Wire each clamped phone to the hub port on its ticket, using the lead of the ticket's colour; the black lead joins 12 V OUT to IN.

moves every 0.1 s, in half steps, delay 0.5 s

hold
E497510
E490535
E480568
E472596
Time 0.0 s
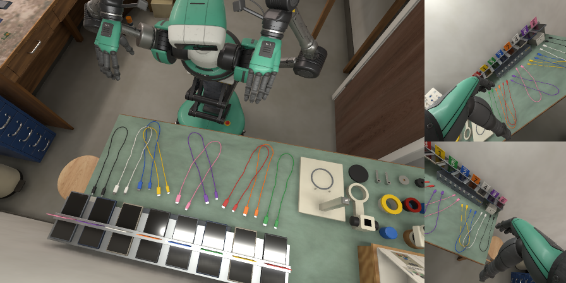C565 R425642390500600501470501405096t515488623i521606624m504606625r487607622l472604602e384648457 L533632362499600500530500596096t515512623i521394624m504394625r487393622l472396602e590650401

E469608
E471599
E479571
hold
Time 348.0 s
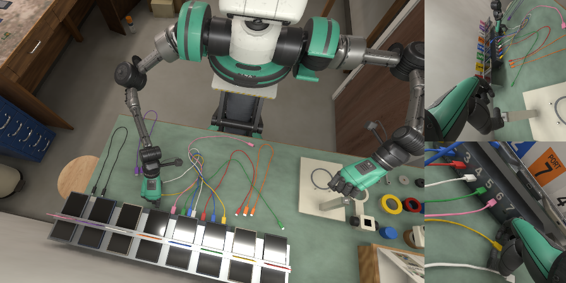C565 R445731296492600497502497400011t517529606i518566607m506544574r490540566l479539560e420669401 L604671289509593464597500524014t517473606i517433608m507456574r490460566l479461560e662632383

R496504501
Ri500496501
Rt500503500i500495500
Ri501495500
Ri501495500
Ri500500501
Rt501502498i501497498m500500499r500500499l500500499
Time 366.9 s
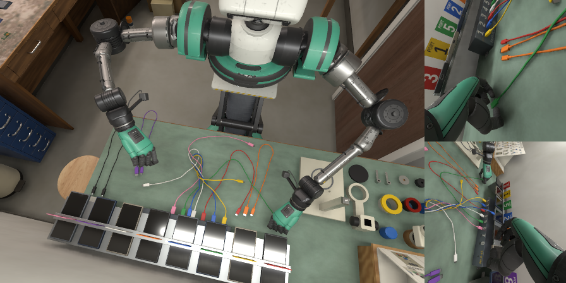C565 R444671313478593470580500441012t517528606i517566608m506543574r490541566l479539560e408637419 L569729266517591463588503548012t517472606i517434608m507456575r490460566l479461559e640653346

Lt501498501i500503501
Lt501495501i501505501
hold
Li501505500
Li500505500
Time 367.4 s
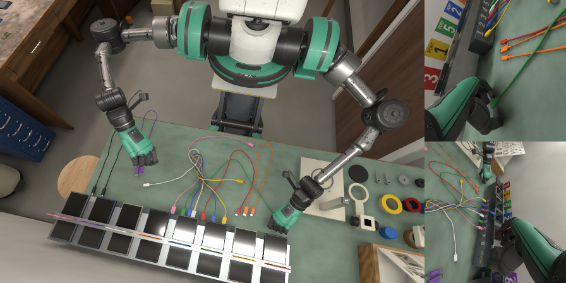C565 R444671313478593470580500441012t517528606i517566608m506543574r490541566l479539560e408637419 L569729266517591463588503547012t517472606i517434607m507456575r490460566l479461559e640653346

Lt500499500i500505500
Lt500498500i500505500
Lt500501500i500501500
Lt501497498i501504498m500500498r500500499l500500499
Lt502493496i502507496m500500497r500500497l501500497
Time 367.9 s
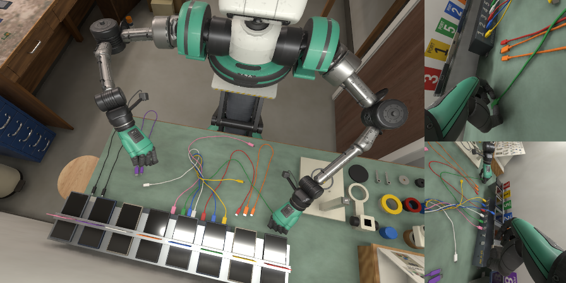C565 R444671314478593470580500441012t517528606i517566608m506543574r490541566l479539560e408637419 L569729266517591463588503547005t517468607i518438608m507456575r490460566l479461559e640653346

Lt502489495i502510495m500500497
Lt501490495m500500497r500500497l501499497
Lt501489495i501511495m500500497r500500497l501499497
Lm500500497
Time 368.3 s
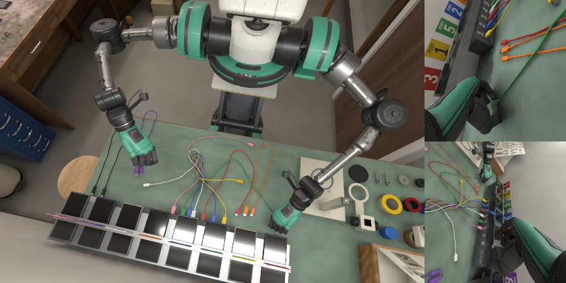C565 R444671314478593470580500441012t517528606i517566608m506543574r490541566l479539560e408637419 L569729266517591463588503547003t517467607i518442608m507456575r490460566l479461559e640653346

Lm500500497r500500497l500500498
hold
Lm500500497r500499497l500500498
hold
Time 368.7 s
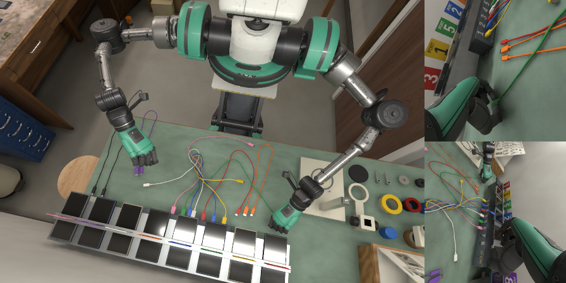C565 R444671314478593470580500441012t517528606i517566608m506543574r490541566l479539560e408637419 L569729266517591463588503547002t518466606i519442607m507456571r490460563l479461557e640653346

Lm500500497r500499498l500499498
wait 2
L500492502i502511494m500499498r500499499l500499499
L498478502
L494456501500504500500t501491495i502509495
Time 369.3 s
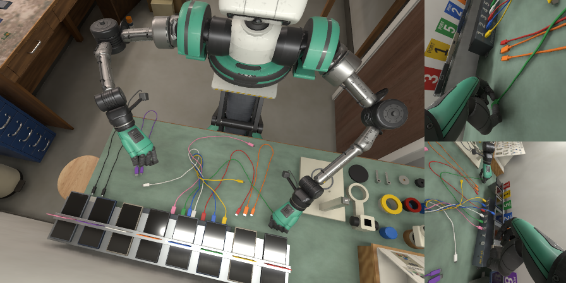C565 R444671314478593470580500441012t517528606i517566608m506543574r490541566l479539560e408637419 L569729266517591463588503547002t517466606i518443608m507456566r490459558l479460553e640653346

L487444505500508500500t501494497i501506497r499499499
L474432510500516500500t501496498i501505498e505468495
L459428517502522500500e500466490
L444426523502530500500t500495497i501506497r500499500
L428430528503536497500t500495498i501505497
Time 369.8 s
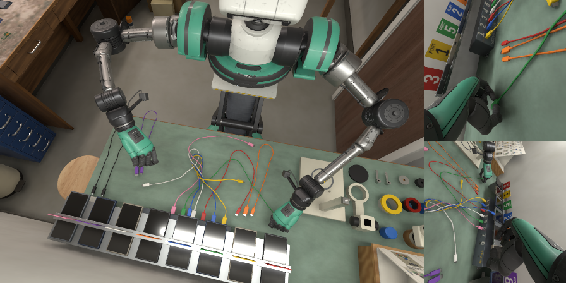C565 R444671313478593470580500441012t517528606i517566608m506543574r490541566l479539560e408637419 L569727266517591463588503547002t517466606i518443608m507455563r490458556l478459551e641652346

L417436531503538497500
L409444532504540499500
L404456529502540500500
L399466526502538500500e439496456
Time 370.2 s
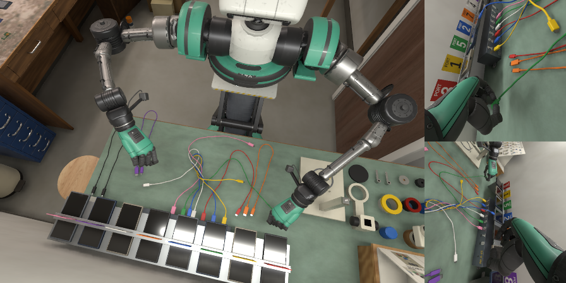C565 R444671313478593470580500441012t517528606i517566608m506543574r490541566l479539560e408637419 L563714268513591461593503538002t518466606i518443608m507455562r490457556l478458551e642646346

L401480524502534500500t500494497i501506497e431498456
L404492519502528500500t500495497i501505497e428504461
L410502512502518500500t500494497i501506497e429506467
L420508501500510500500t501493497i502507496
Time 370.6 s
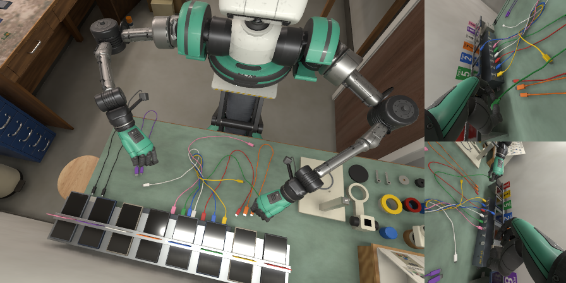C565 R444671313478593470580500440012t517528606i517566608m506543574r490541566l479539560e408637419 L545700274503592461599501511002t518466606i518443608m507455562r490457556l478458551e636643340

L438512487t501492496i502508495
L454516479t501491495i502509494
L474514477t501490495i501510494
L487510480t501489494i501511493
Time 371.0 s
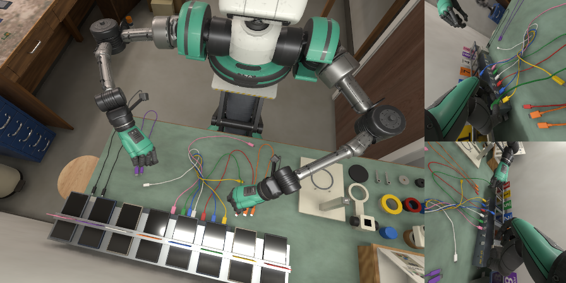C565 R444671313478593470580500440012t517528606i517566608m506543574r490541566l479539560e408637419 L523695279495593463599500485002t517466606i518443608m507455562r490457556l478458551e622643330

L497506488t501493497i501508496
L500502498t500496498i501505497
hold
hold
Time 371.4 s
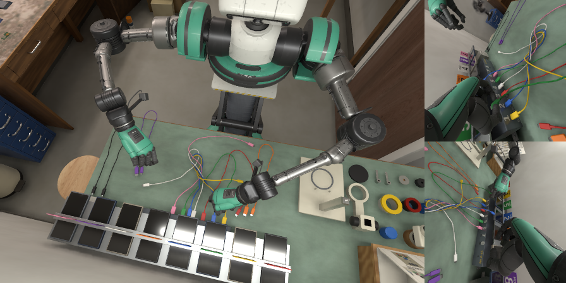C565 R444671313478593470580500441012t517528606i517566608m506543574r490541566l479539560e408638418 L509698277493593463598499481002t517466606i519443608m507455562r490457556l478458551e609645326

hold
L499498494502502500500
L495496489504504499500
L493496487502504500500
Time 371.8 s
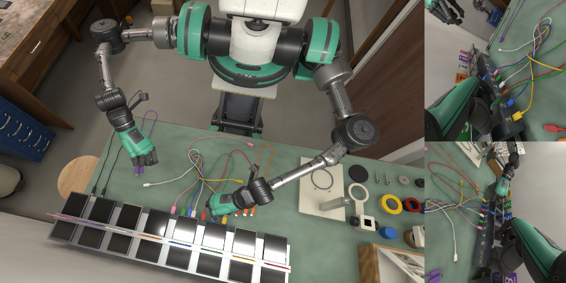C565 R444671313478593470580500441012t517528606i517566608m506543574r490541566l479539560e408637419 L507699274493593463598500481002t518466606i518443608m507455562r490457556l478458551e606646325

L495498489
L499498494500502500500
hold
hold
hold
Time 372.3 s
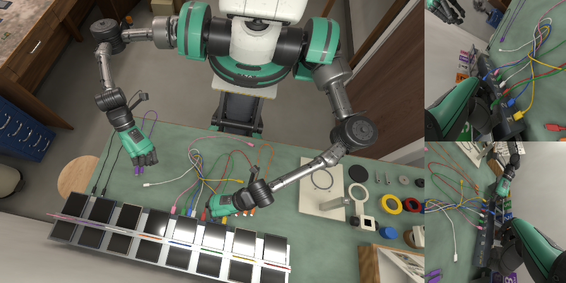C565 R444671313478593470580500440012t517528606i517566608m506543574r490541566l479539560e408637419 L507699273493593464598500480002t518466606i518443608m507455562r490457556l478458551e605646325

L502498500502498500500
hold
L499498496500498500500
L499498494
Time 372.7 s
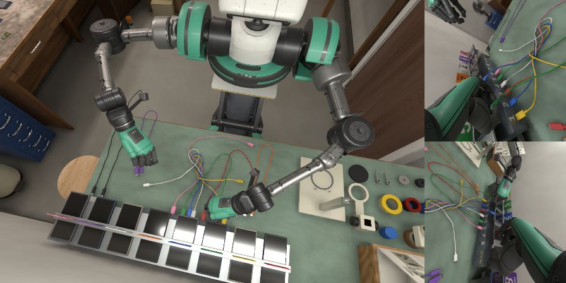C565 R444671313478593470580500441012t517528606i517566608m506543574r490541566l479539560e408637419 L506699272492593465598500478002t518466606i518443608m507455562r490457556l478458551e603646324

hold
L499500496t500495497i501506497
L499500496
hold
Lt500493497i501507496
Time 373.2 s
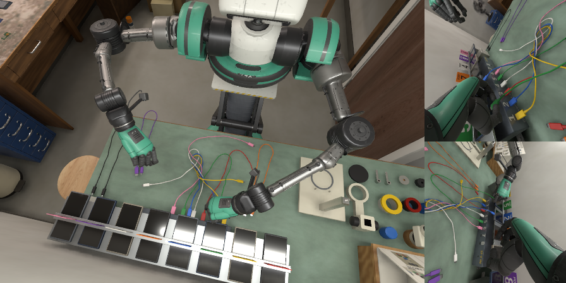C565 R444671313478593470580500441012t517528606i517566608m506543574r490541566l479539560e408637419 L506699271493594465598500479002t518466606i518443608m507455562r490457556l478458551e603646324

Lt500492497i501508496
Lt501491496i502509495
Lt500492496
Lt500491495
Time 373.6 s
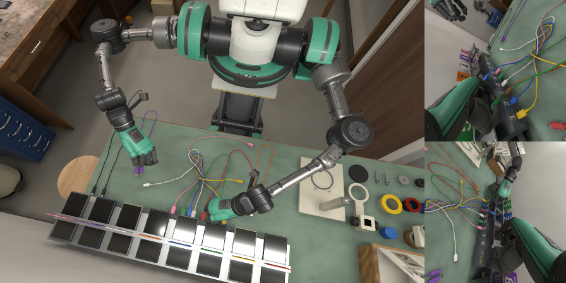C565 R444671313478593470580500441012t517528606i517566608m506543574r490541566l479539560e408637419 L506699270493594465598500479002t518466606i518443608m507455562r490457556l478458551e602646324

L500500498t500492496i501508496
Lt500494497i501506497
Lt500493497i501507497
Lt500492496i501508496
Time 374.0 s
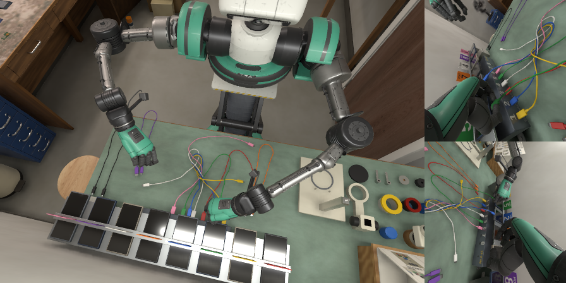C565 R444671313478593470580500441012t517528606i517566608m506543574r490541566l479539560e408637419 L506699270493594465598500479002t518466607i518443608m507455562r490457556l478458551e602646324

Lt500491495i501509495
Lt501486493i503513492m500500501l500500501
L502500498t502480488i504518487
L502500498498502498500t502479487i505519486
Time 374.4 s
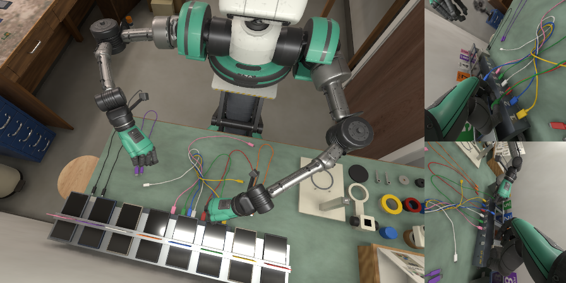C565 R444671314478593470580500441012t517528606i517566608m506543574r490541566l479539560e408637419 L506699270493594465598500479002t518466607i519443608m507455562r490457556l478458551e602646324

Ll501500500
L501500496498502498500
L503500493m500500499
L502500491
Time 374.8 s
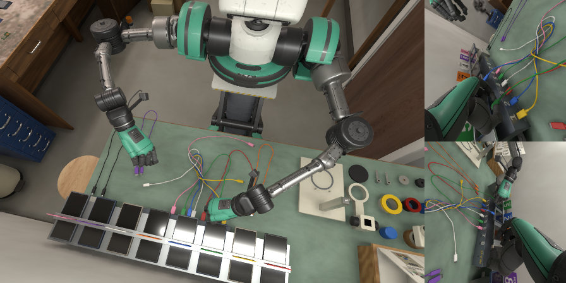C565 R444671314478593470580500441012t517528606i517566608m506543574r490541566l479539560e408637419 L506699270493594465598500479002t518466607i518443608m507455563r490457556l478458551e602646324

L502500489500500500500
hold
hold
L504502491
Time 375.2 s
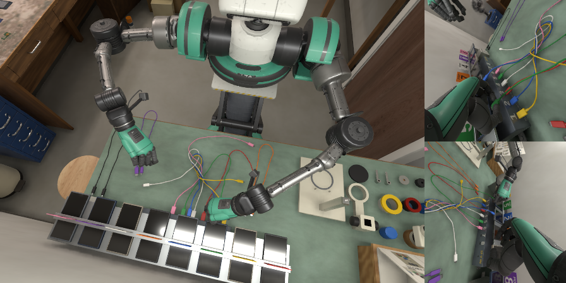C565 R444671314478593470580500441012t517528606i517566608m506543574r490541566l479539560e408637419 L506699270493593464598499478002t518466607i518443608m507455563r490457556l478458551e602646324

hold
hold
hold
L502500491498500498500
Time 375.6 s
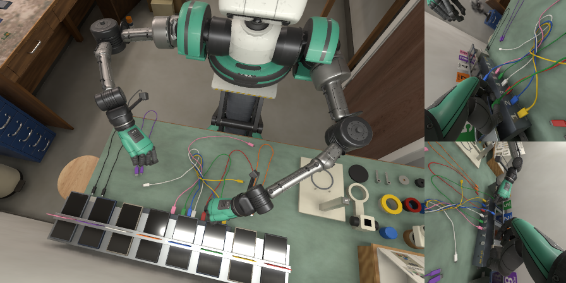C565 R444671314478593470580500440012t517528606i517566608m506543574r490541566l479539560e408637419 L506698270493593464597498477002t519466607i519443608m507455562r490457556l478458551e602646324

L500500492497500497500
L500500490497500497500
L501500487498500498500
L501500487498500498500t500478486i504519488
